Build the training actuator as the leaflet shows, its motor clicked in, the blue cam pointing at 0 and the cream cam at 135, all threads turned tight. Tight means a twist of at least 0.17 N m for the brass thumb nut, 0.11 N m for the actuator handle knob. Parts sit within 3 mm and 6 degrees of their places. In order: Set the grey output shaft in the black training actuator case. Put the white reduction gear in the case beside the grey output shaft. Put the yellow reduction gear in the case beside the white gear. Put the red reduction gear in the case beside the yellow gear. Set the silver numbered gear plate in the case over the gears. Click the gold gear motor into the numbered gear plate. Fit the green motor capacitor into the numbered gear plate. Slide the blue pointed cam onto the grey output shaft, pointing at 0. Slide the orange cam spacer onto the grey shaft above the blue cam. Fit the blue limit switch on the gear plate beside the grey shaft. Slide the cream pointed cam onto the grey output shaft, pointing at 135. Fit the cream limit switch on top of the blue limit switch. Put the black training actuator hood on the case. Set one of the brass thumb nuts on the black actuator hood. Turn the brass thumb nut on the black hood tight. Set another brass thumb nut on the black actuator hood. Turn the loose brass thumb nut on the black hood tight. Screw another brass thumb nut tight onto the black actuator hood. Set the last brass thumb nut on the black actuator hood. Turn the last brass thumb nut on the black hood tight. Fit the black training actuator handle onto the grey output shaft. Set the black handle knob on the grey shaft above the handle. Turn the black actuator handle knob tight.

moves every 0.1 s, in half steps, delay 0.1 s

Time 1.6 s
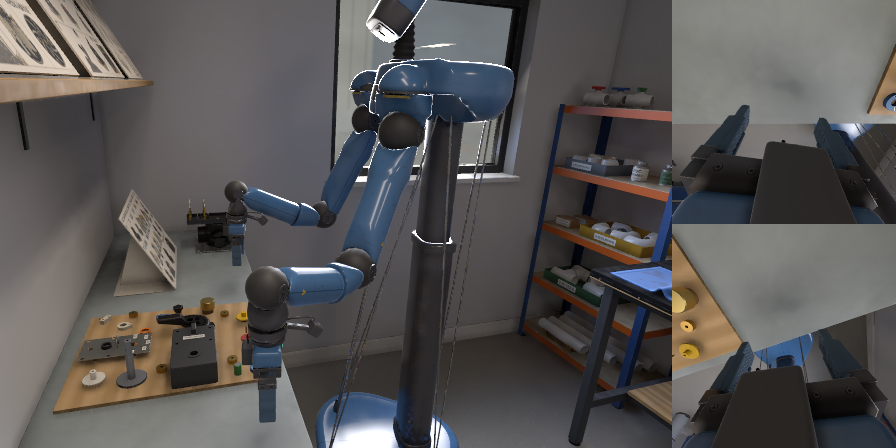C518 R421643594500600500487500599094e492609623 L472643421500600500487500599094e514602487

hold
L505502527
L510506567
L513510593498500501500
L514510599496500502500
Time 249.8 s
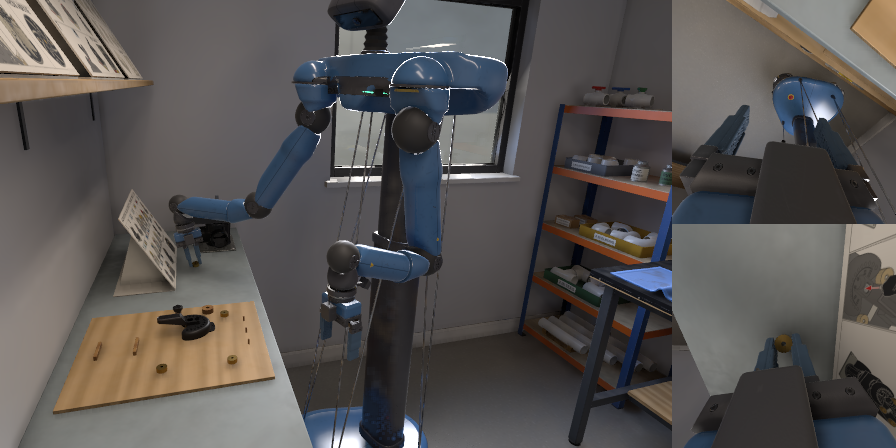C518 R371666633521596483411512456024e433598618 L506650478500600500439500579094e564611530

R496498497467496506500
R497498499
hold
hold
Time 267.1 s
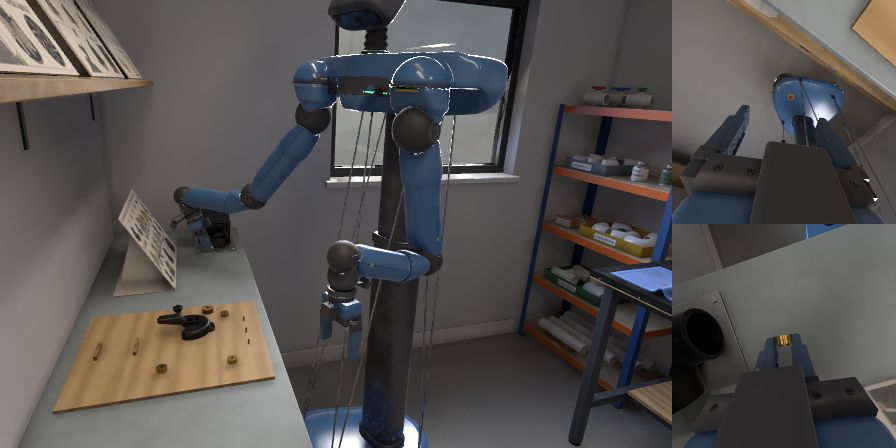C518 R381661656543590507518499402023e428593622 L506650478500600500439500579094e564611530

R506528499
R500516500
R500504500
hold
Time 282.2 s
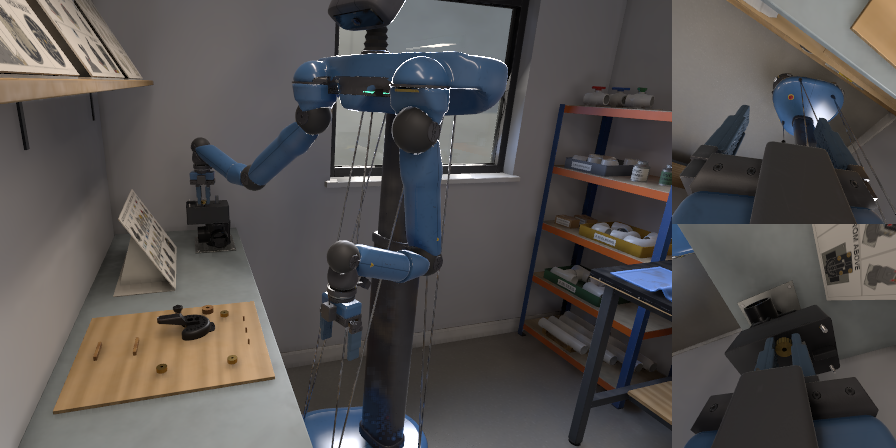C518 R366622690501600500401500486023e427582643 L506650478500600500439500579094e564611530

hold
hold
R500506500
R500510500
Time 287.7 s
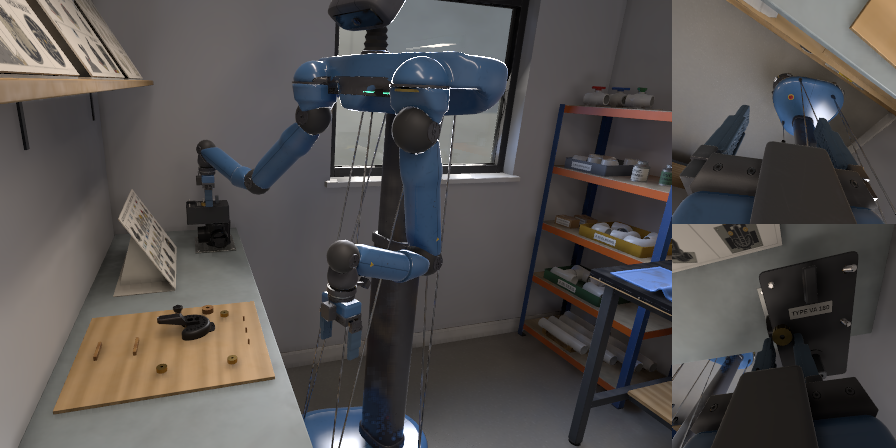C518 R370623692500600500469500595028e429584643 L507650478500600500439500579094e564611530

R439502478
R466502479
R513502491
R557498510
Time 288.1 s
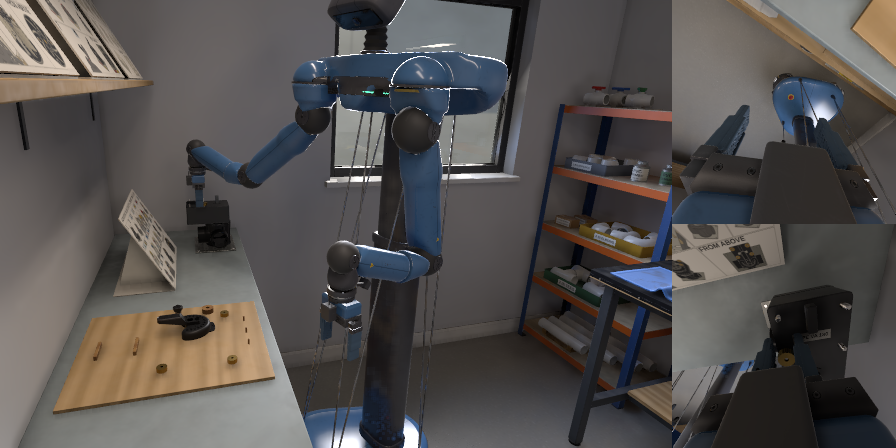C518 R361624687501600500469501595028e426582641 L506650478500600500439500579094e564611530

R566496522
R535496520
R486498507
R443500490
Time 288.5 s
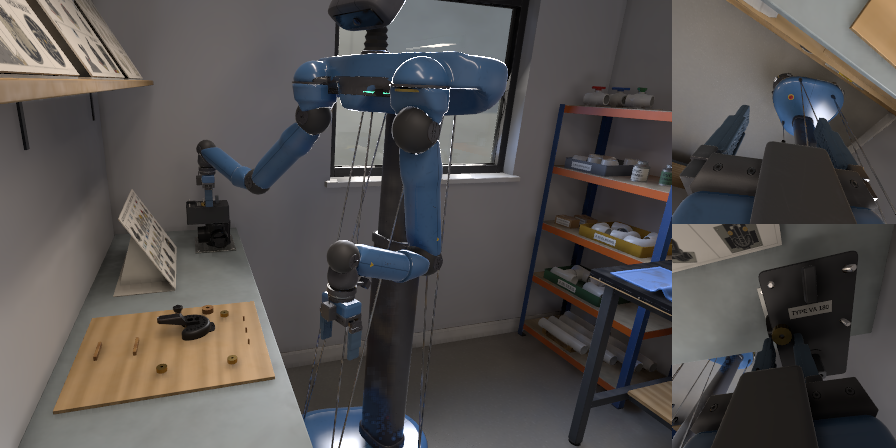C518 R370623692500600500469500595028e429584643 L507650478500600500439500579094e564611530

R439502478
R468502478
R514502493
R558498512
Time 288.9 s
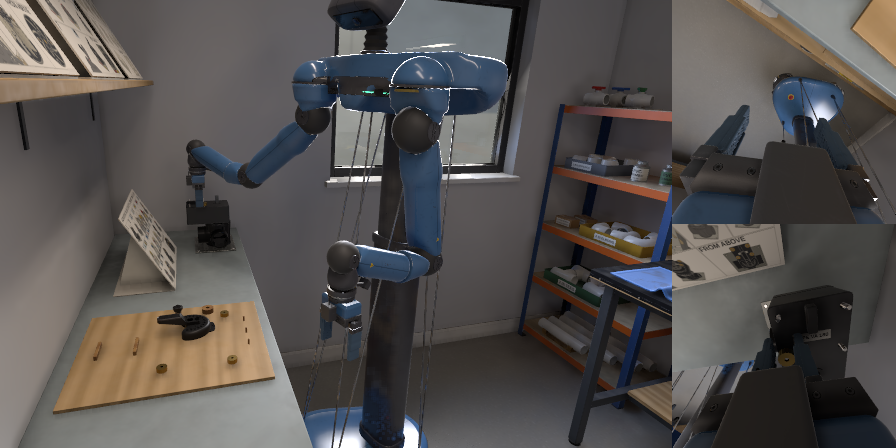C518 R361624687501600500469501595028e426582642 L506650478500600500439500579094e564611530

R565496520
R534496521
R487498509
R443500490
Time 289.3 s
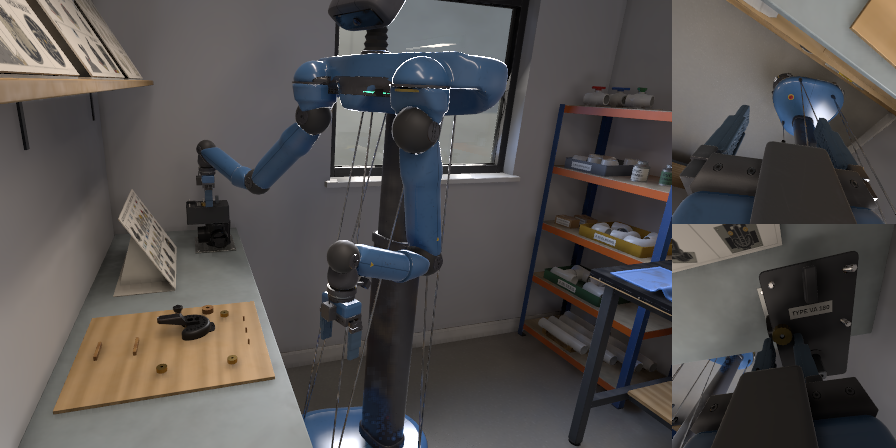C518 R370623692500600500469500595028e429584643 L507650478500600500439500579094e564611530

R436502482
R462502493
hold
R501498502
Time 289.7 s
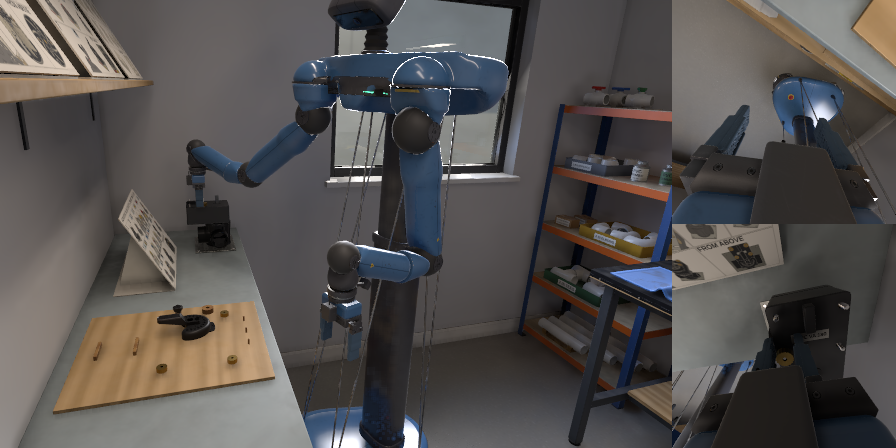C518 R360624689501600500469501595029e424579643 L506650478500600500439500579094e564611530

hold
R505498497
R506498490
R523500492
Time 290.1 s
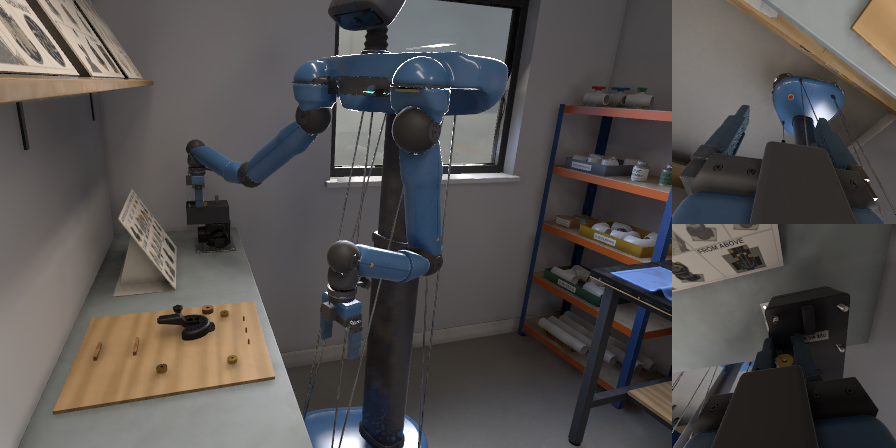C518 R361623689500600500469500595028e425580642 L506650478500600500439500579094e564611530

R554502508
R559502518
R533500519
R489496508
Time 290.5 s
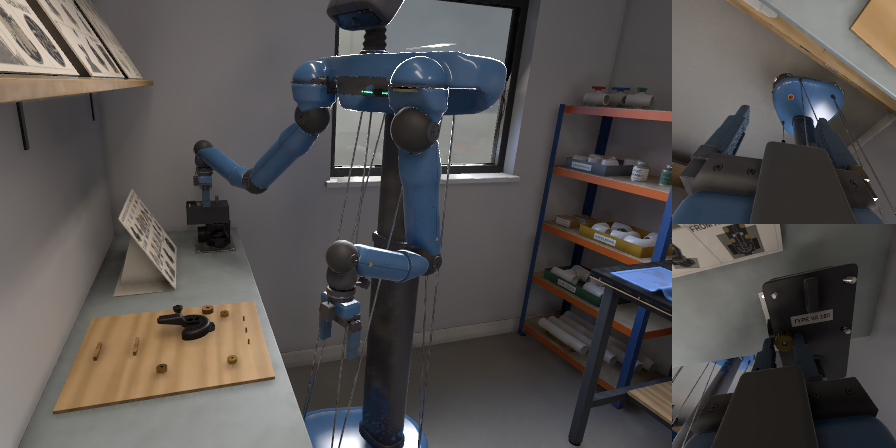C518 R370624691500600500469500595028e430585642 L506650478500600500439500579094e564611530

R445498490
R439500478
R466500479
R513502491
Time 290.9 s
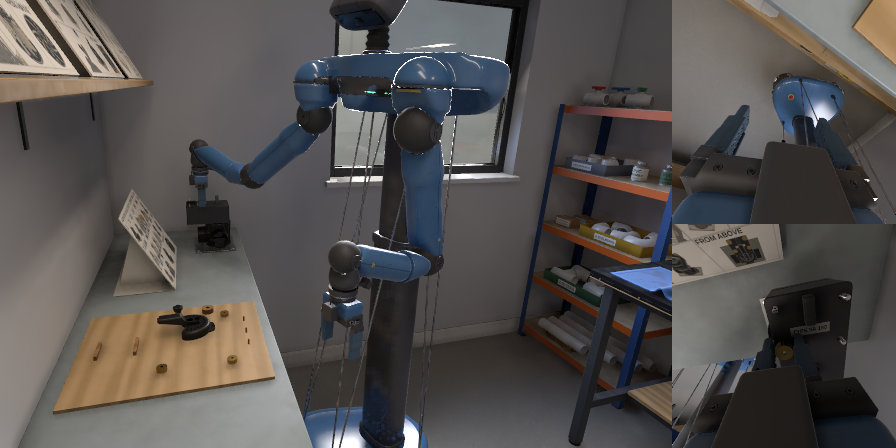C518 R361623688500600500469500595028e425580642 L507650478500600500439500579094e564611530

R557500510
R565498520
R535496520
R487496509
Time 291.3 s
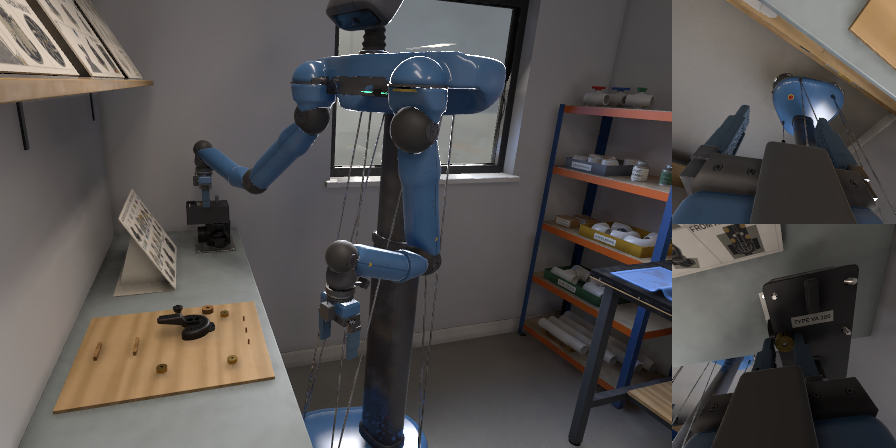C518 R370624691500600500469500595028e430585642 L506650478500600500439500579094e564611530

R443500490
R439504478
R466502479
R513500491
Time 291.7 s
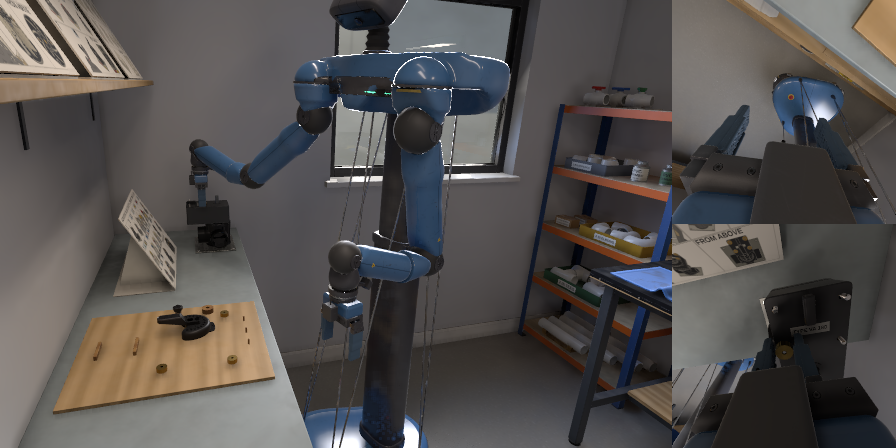C518 R361623688500600500469500595028e425580642 L506650478500600500439500579094e564611530

R557498510
R565498520
R535496520
R487498509
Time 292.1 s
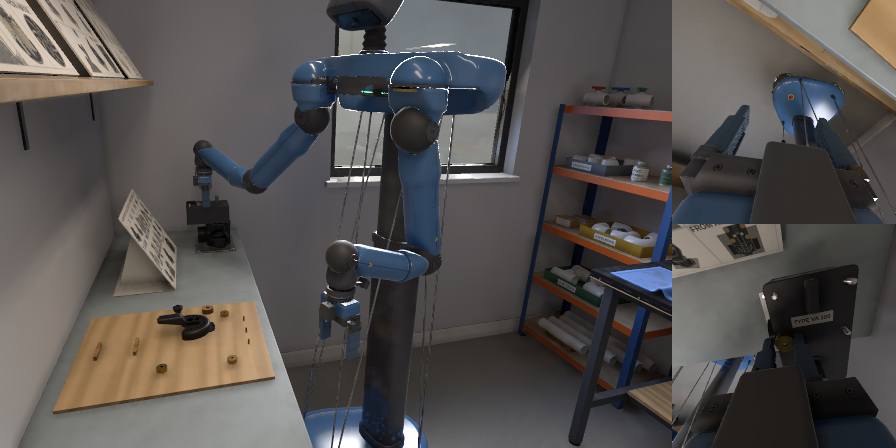C518 R370624691500600500469500595028e430585642 L506650478500600500439500579094e564611530

R443500490
R439502478
R468502478
R513502491
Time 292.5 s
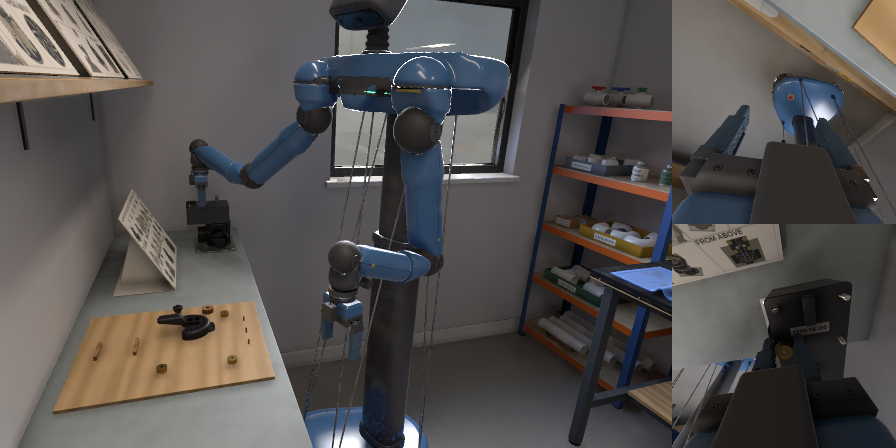C518 R361623688500600500469500595028e425580642 L506650478500600500439500579094e564611530

R557498510
R566496522
R538496521
R489496508
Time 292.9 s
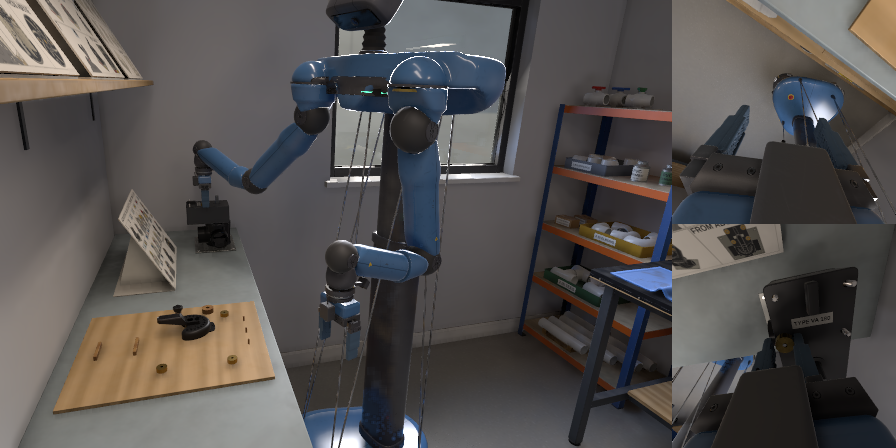C518 R370624691500600500469500595028e430585643 L506650478500600500439500579094e564611530

R444500489
R437502479
R464502478
R513502491
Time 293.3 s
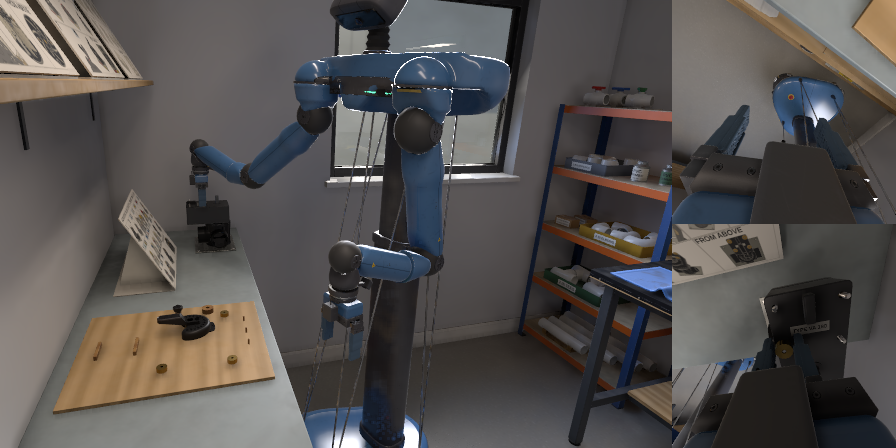C518 R361623688500600500469500595028e425580642 L507650478500600500439500579094e564611530

R557500510
R567498524
R541496522
R493496508
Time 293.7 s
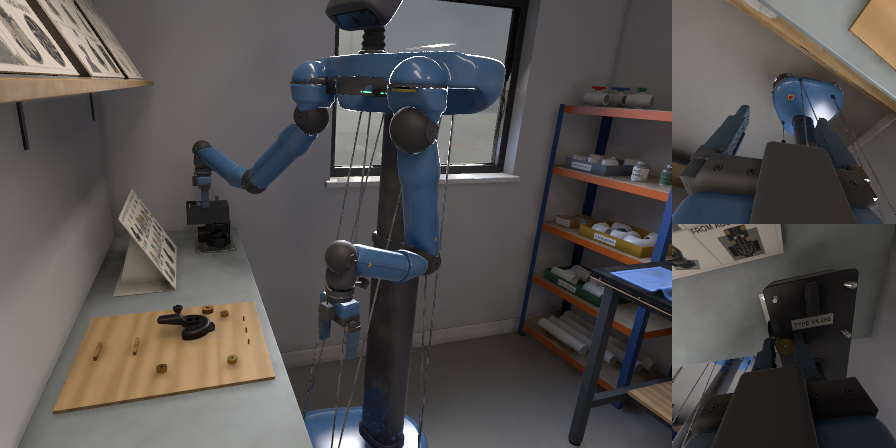C518 R370624691500600500469500595028e430585643 L506650478500600500439500579094e564611530

R444500489
R433502476
R461502478
R511504490
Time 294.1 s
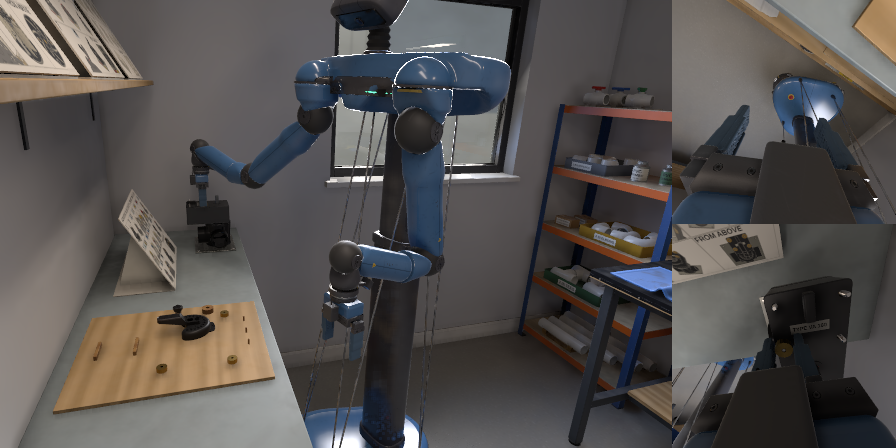C518 R362623688500600500469500595028e425580642 L507650478500600500439500579094e564611530

R557498510
R561496518
R520496508
R486496499500500500472
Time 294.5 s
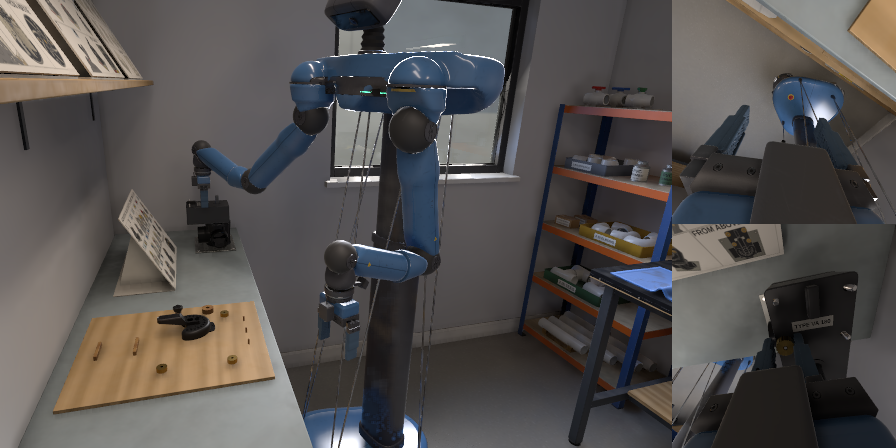C518 R368624690500600500469500595028e429584642 L506650478500600499439500579094e564611530

hold
hold
R496502497499500498500
hold
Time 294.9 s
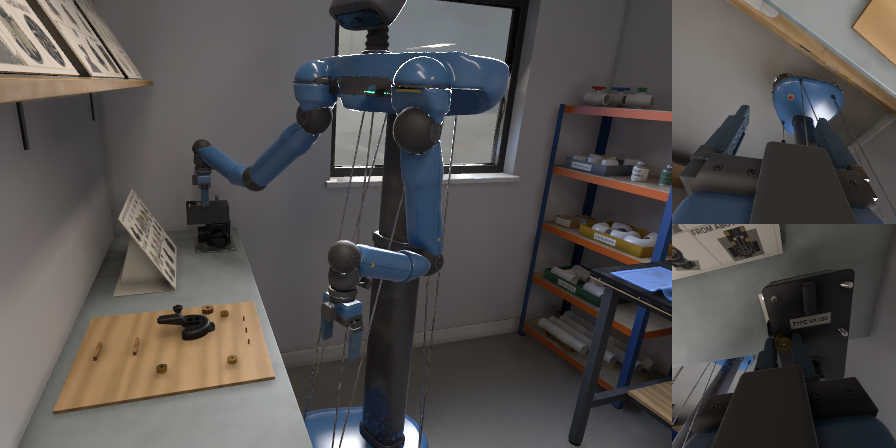C518 R367623690501600500469500595024e428583642 L506650478500600500439500579094e564611530

hold
hold
hold
R494502497500516500500
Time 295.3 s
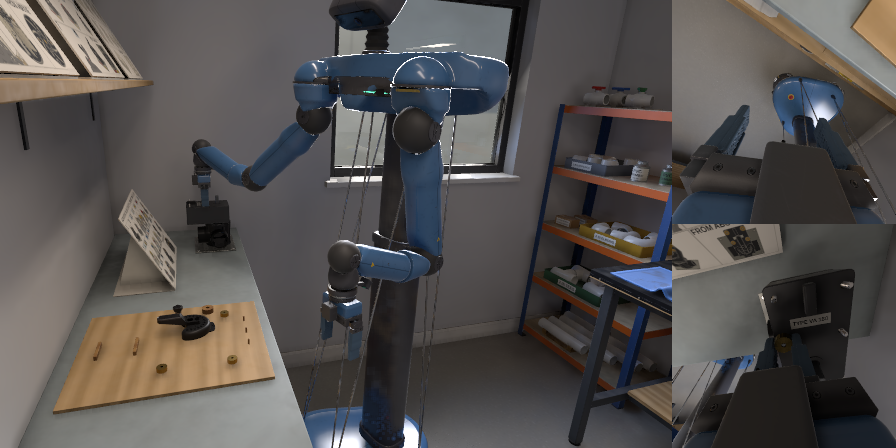C518 R367623690501600500469500595024e427583642 L507650478500600500439500579094e564611530

R494502497500532500500
R495502498501540502500
R495502498499542503500
R497502499498540501500
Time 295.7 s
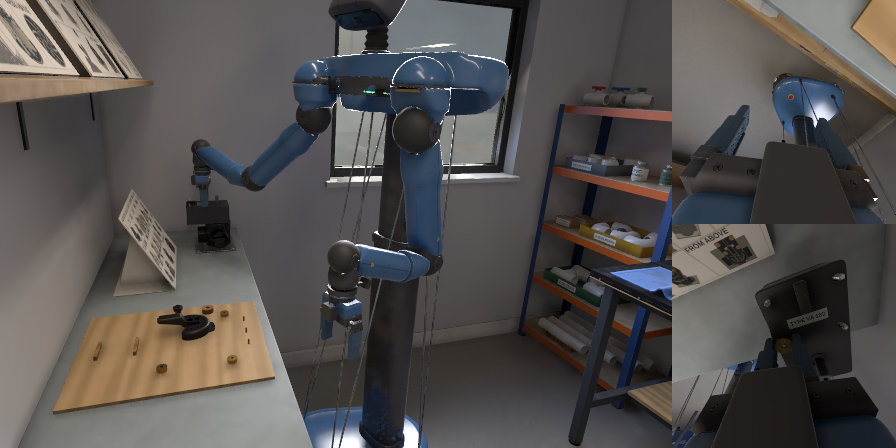C518 R366623690501600500491500600024e427583642 L507650478500600500439500579094e564611530

R497502499500540500500
R500502500500540500500
R500502500500540500500
R502502499500542500500
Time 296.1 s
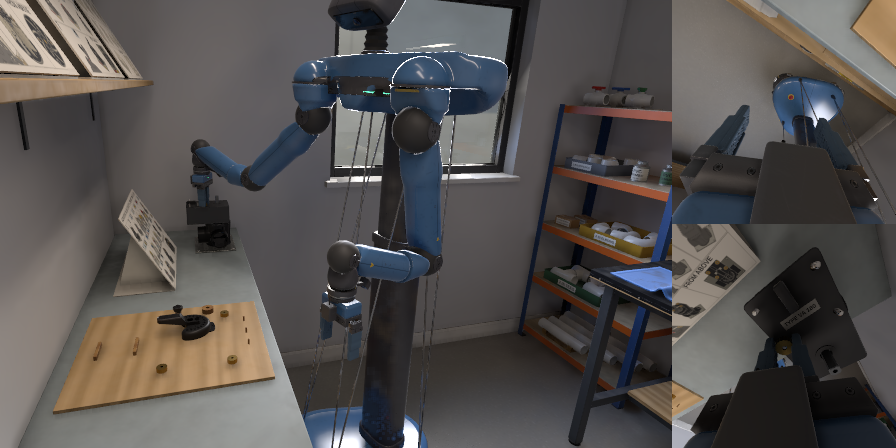C518 R366623690501600500519500598023e427582642 L506650478500600500439500579094e564611530

R502502499500540500500
R502502499500526500500
R500502500
hold
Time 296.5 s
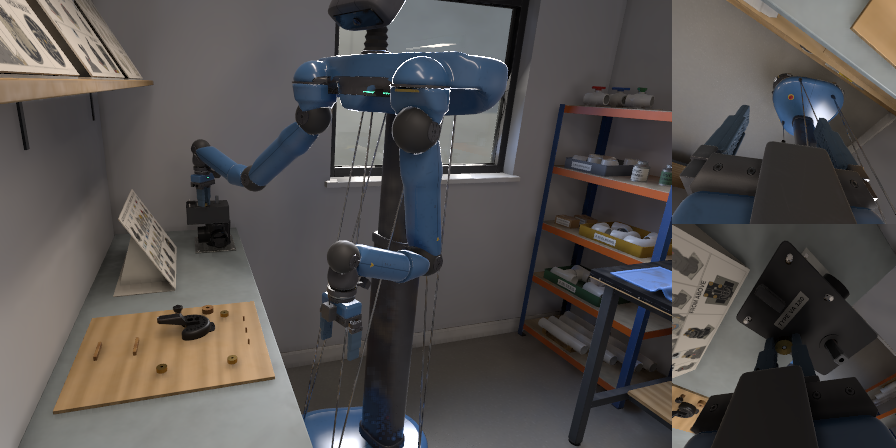C518 R366623690500600500539500592024e427583642 L506650478500600500439500579094e564611530

hold
R500502500500514500500
R500502500500528500500
R500502500500532500500
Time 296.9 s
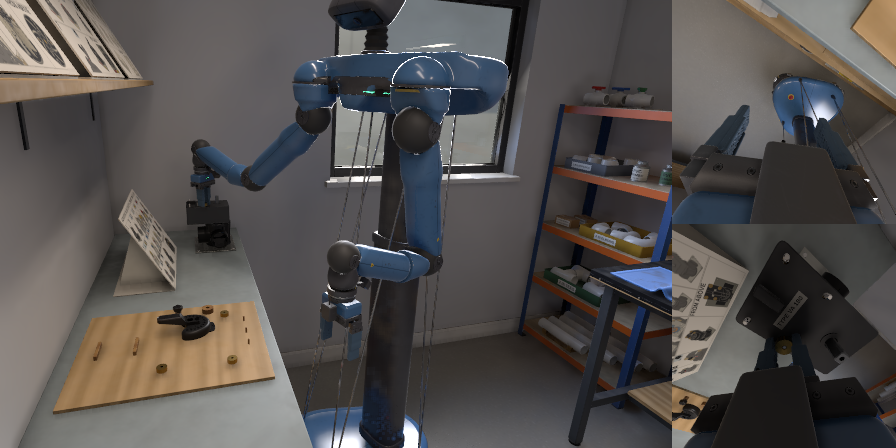C518 R366623690500600500545500589024e427583642 L506650478500600500439500579094e564611530

R500502500500530500500
R500502500500520500500
hold
hold
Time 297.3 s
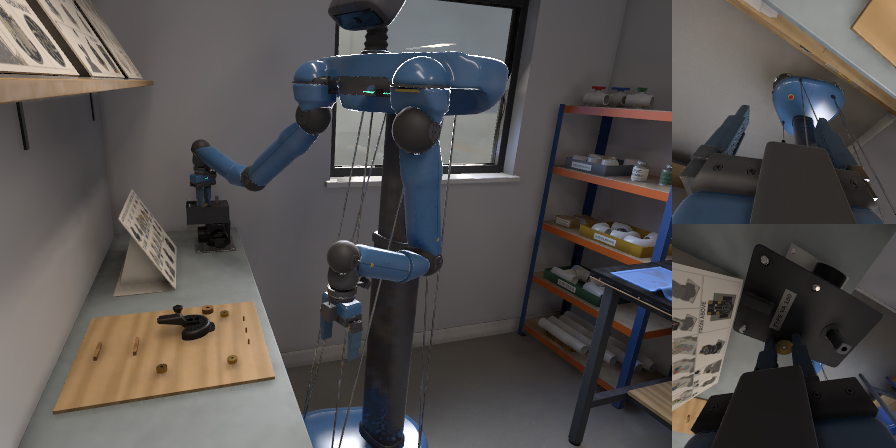C518 R366623690500600500560500580024e427583642 L506650478500600500439500579094e564611530

R500502500500512500500
R500502500500524500500
R500502500500528500500
R500502500500526500500
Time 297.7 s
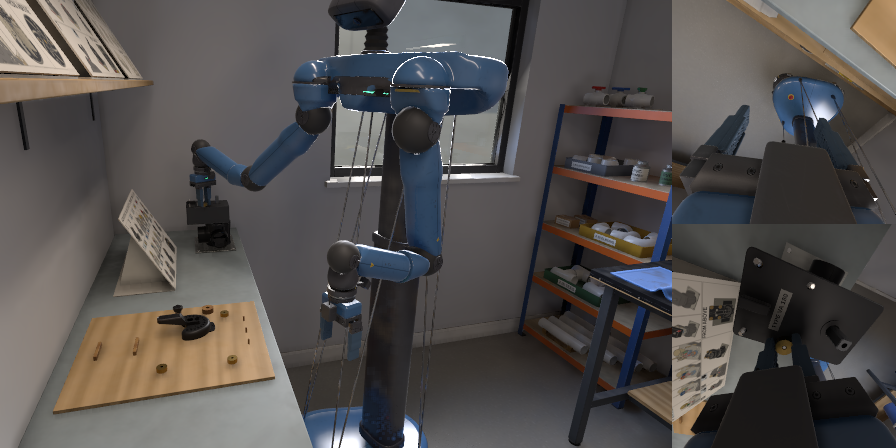C518 R366623690500600500568500573024e427583642 L506650478500600500439500579094e564611530

R500502500500518500500
hold
hold
R501502502500516500500
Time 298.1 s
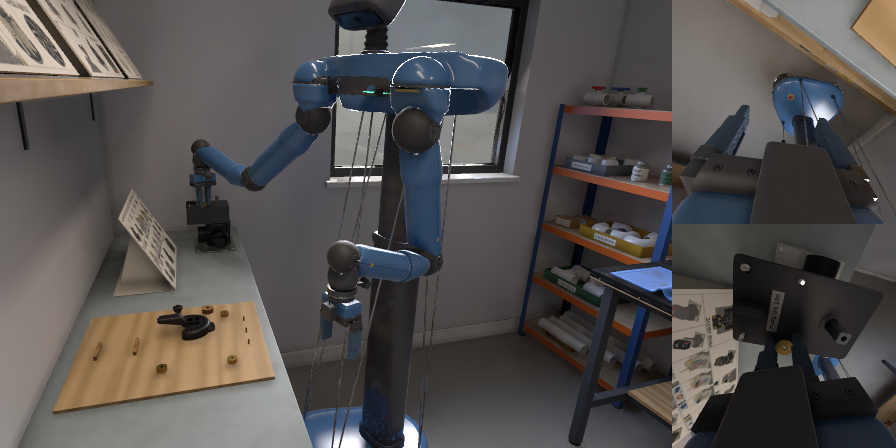C518 R366623690500600500575500567023e427583642 L506650478500600500439500579094e564611530

R501502502500530500500
R500502500500536500500
R500502500500534500500
R500500500500520500500
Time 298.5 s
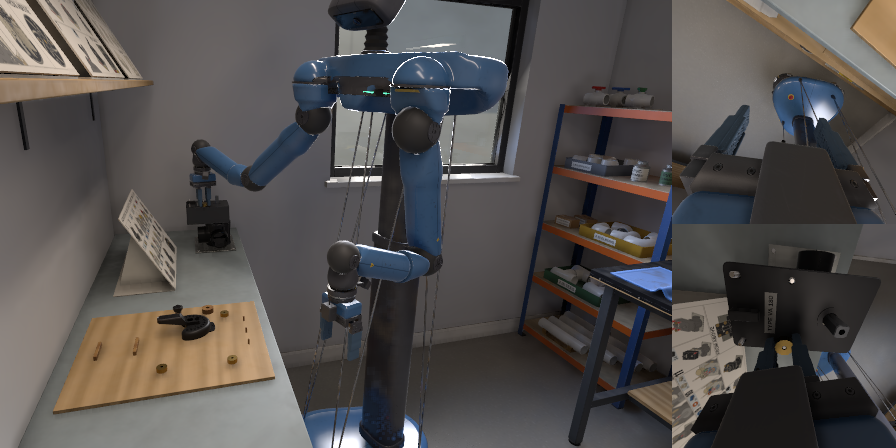C518 R366623689500600500586500551024e427583642 L506650478500600500439500579094e564611530

R501500502500508500500
hold
hold
R501500502500502500510
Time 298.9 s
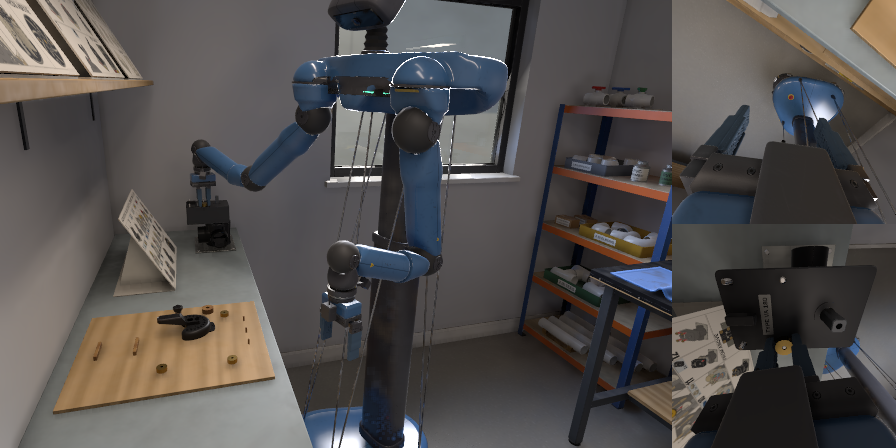C518 R366623689500600500589500546024e427583642 L506650478500600500439500579094e564611530

hold
hold
hold
hold
R499500498
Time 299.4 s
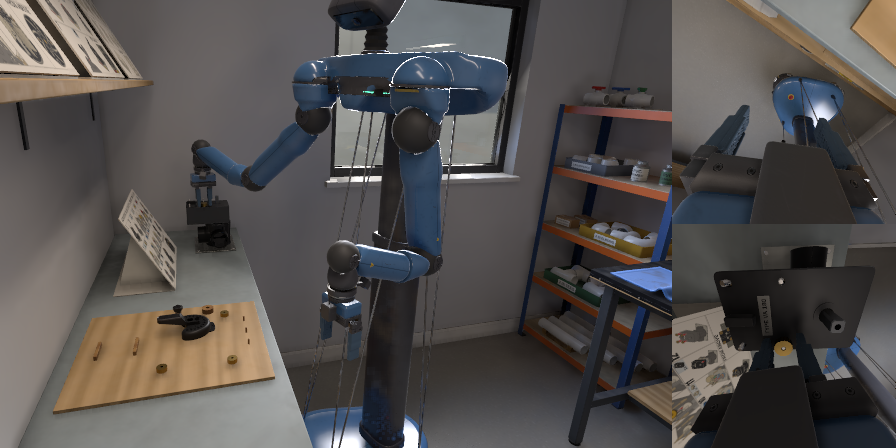C518 R366623690500600500589500546034e427583642 L506650478500600500439500579094e564611530

hold
hold
hold
R499456503507500510500
R497418504513500516500
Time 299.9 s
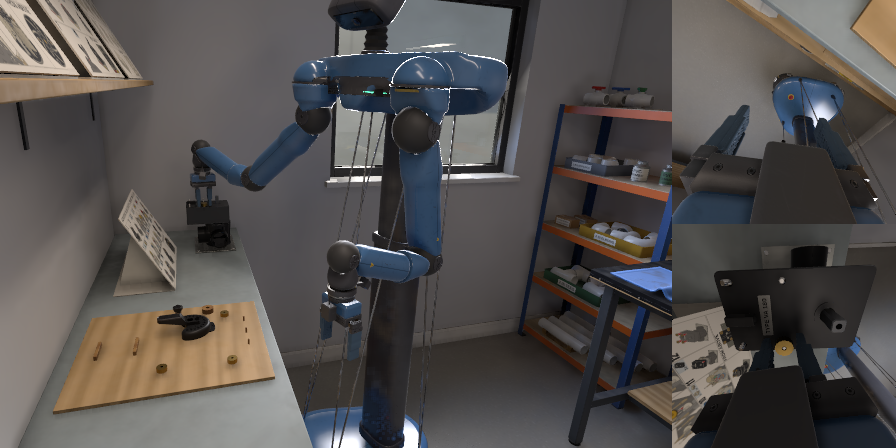C518 R366622690500600500589500546034e428584642 L506650478500600500439500579094e564611530

R498440501510500511500
R500480500
R500500500500500500500
hold
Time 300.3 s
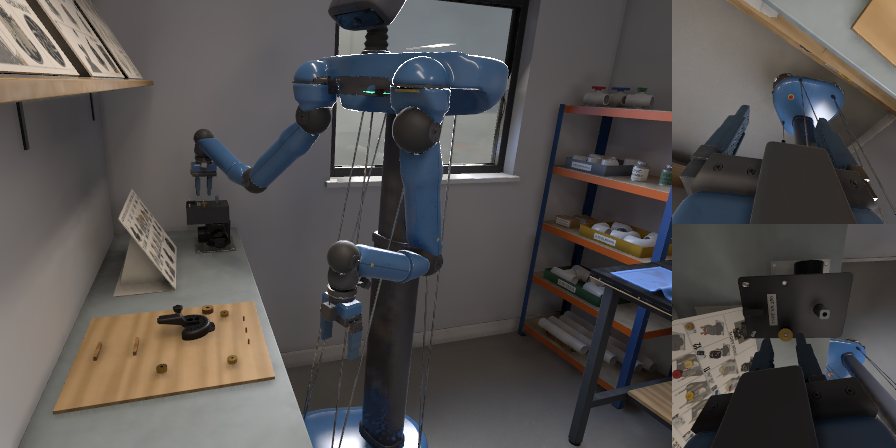C518 R365612690492600506589504546034e428584641 L507650478500600500439500579094e564611530

hold
hold
R502498499 B499502503
B498510513
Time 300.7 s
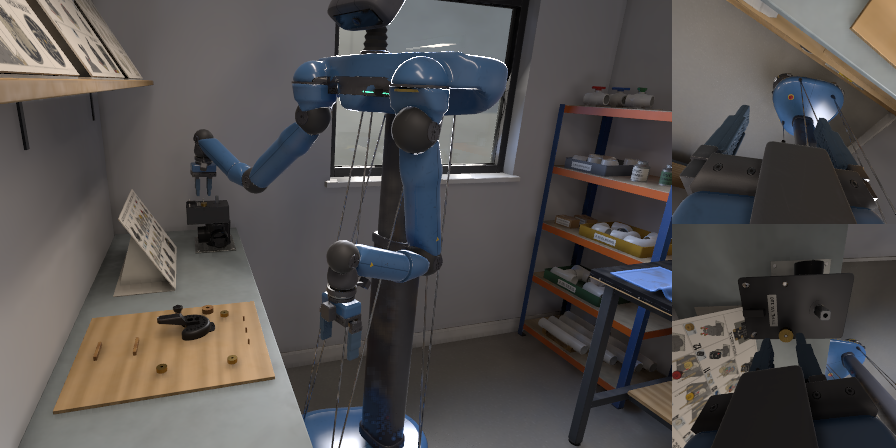C518 R365612690493600506589504546034e428584641 L506650478500600500439500579094e564611530

B495521528
B492531541
B489539552
B487545560
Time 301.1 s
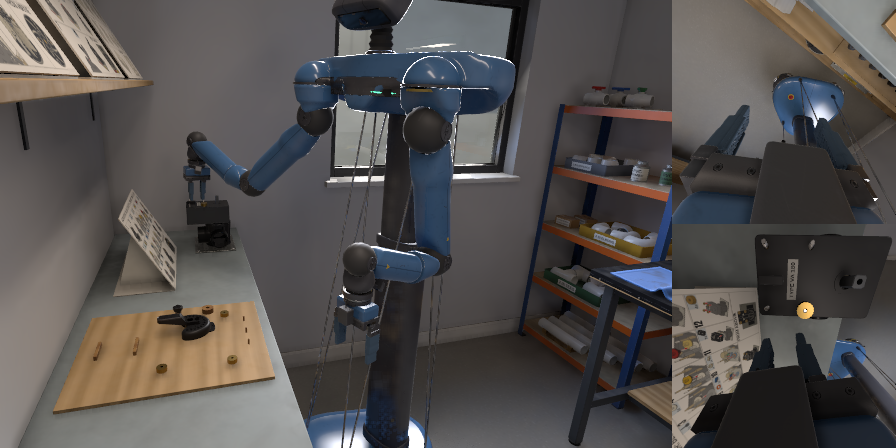C518 R362613668492600505584504554034e431584621 L523650470501600499432501573094e579611527

R507492496501500502500 B486549565
B486549565
B486546563
B487542558
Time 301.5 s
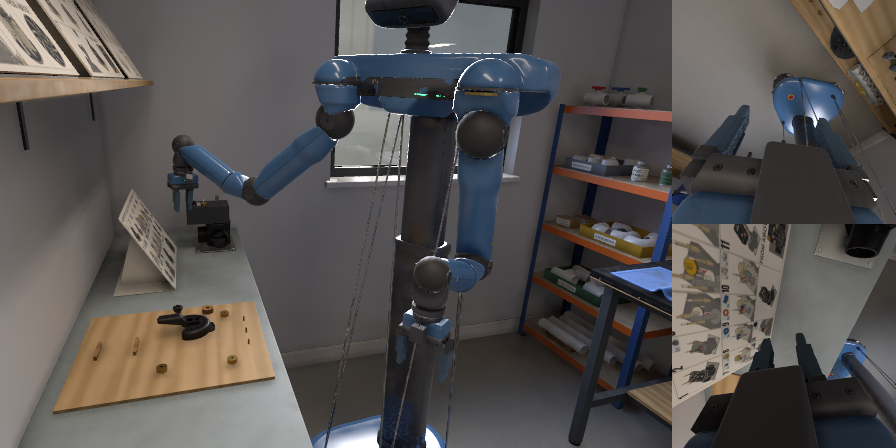C518 R366612619491599504572504570034e442584587 L563650457500600500419500558094e605611524

B490536550
B493528539
B495518526
B498508512
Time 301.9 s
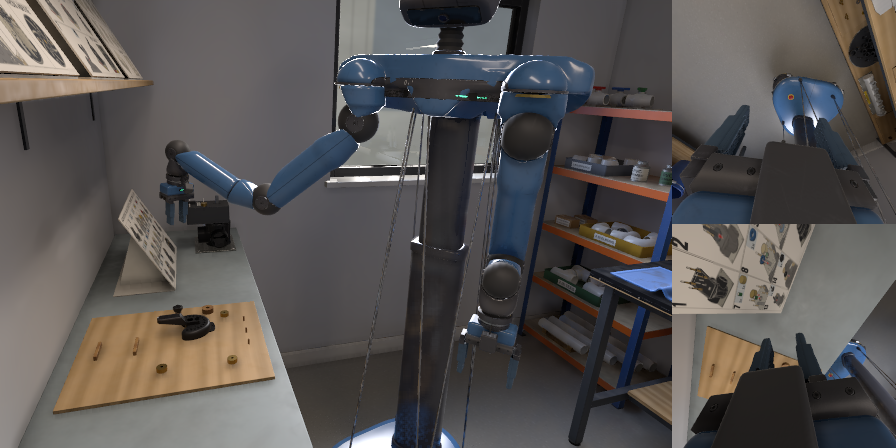C518 R373611586490599503561504579034e451584568 L591650454500600500411500546094e621611526

hold
hold
hold
hold
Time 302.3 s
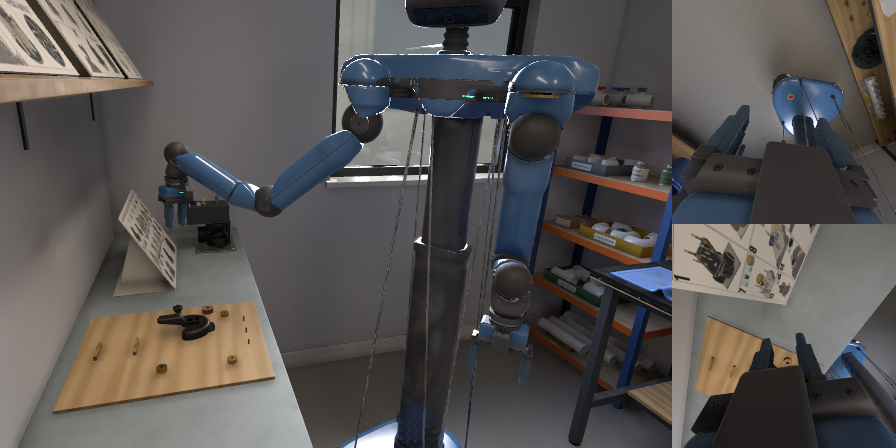C518 R372613584490600502560504580034e451584568 L592650455500600500411500545094e621611526

hold
R517510455501486502505 B500500500
R522532414502470499500
R524544399501466497500
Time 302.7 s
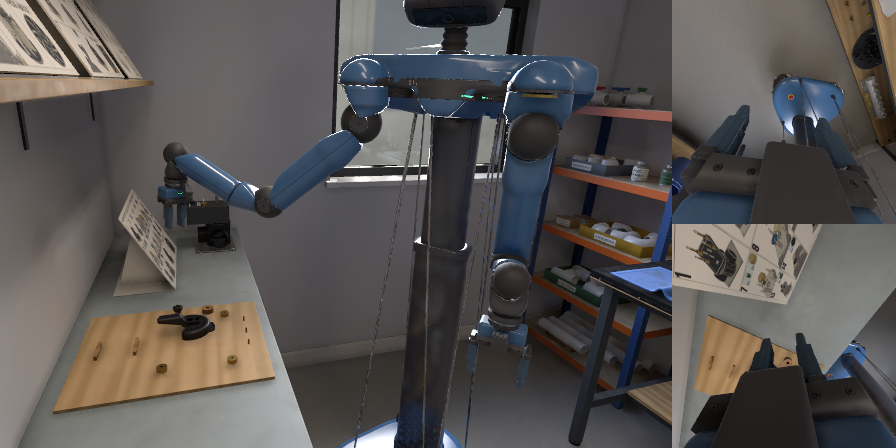C518 R375614578490599502554504584034e454588563 L593650454500600500411500545094e621611526

R522542400500466496500
R524540399502466495500
R527538400501466497500
R529536401501466497500
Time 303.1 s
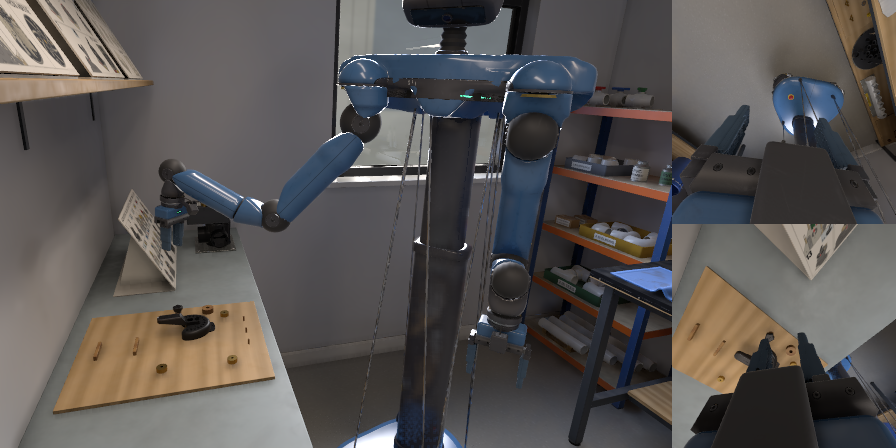C518 R380624555492600501530501595039e460594553 L592650454500600500411500545094e621611526

R528536402501466497500
R525538401501466497500
R525540401501466497500
R525540401501466497500
